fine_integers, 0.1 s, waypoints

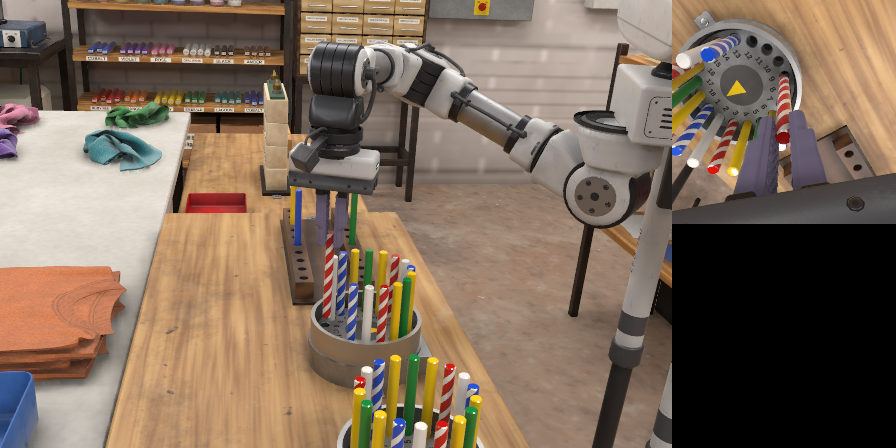R 625 227 180, 1 -1 -100, 100 -3 1, 10. Base. Camera 463 1104 555, 16 -91 -37, -98 -19 4
62523,22680,17959,22425,21847,-15,1044,0,0,0

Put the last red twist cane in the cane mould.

62562,22623,17203,22431,21853,-157,44,-14,51,-1
